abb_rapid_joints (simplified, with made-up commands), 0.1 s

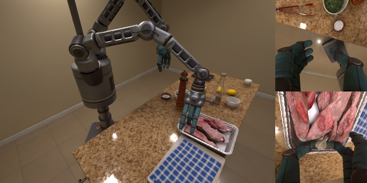R joints -3 75 -41 58 6 54 107, 796 -446 961, -15 -23 -96, -47 -84 27, 45, tips 0 -39 231, 37 125 232, 0 35 234, -37 126 232. L joints -22 41 -13 102 -17 42 85, 666 77 1168, 0 1 -100, -49 -87 0, 70, tips 0 51 232, 37 -47 234, 0 -47 234, -37 -47 234. Torso joints 324. Camera 466 -1155 1679, -4 84 -53, 100 1 -6
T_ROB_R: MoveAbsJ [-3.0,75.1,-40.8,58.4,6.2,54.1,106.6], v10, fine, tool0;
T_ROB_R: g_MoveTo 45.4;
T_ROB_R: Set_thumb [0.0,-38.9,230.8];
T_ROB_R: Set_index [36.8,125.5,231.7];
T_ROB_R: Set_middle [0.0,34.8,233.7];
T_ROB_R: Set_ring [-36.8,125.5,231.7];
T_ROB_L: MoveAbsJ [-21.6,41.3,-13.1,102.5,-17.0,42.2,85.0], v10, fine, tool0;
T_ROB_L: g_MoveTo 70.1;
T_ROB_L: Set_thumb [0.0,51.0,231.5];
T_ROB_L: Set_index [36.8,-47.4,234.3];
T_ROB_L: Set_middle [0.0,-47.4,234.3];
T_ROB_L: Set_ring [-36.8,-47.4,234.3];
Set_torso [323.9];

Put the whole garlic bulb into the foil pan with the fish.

T_ROB_R: MoveAbsJ [-3.4,77.4,-41.9,55.9,5.5,56.4,108.8], v100, fine, tool0;
T_ROB_R: g_MoveTo 30.6;
T_ROB_R: Set_thumb [0.0,-32.2,229.1];
T_ROB_R: Set_index [36.9,125.0,231.9];
T_ROB_R: Set_middle [0.0,23.7,231.2];
T_ROB_R: Set_ring [-36.9,125.1,231.9];
T_ROB_L: g_MoveTo 70.3;
T_ROB_L: Set_thumb [0.0,50.9,231.6];
T_ROB_L: Set_index [36.9,-47.8,234.4];
T_ROB_L: Set_middle [0.0,-47.8,234.4];
T_ROB_L: Set_ring [-36.9,-47.8,234.4];
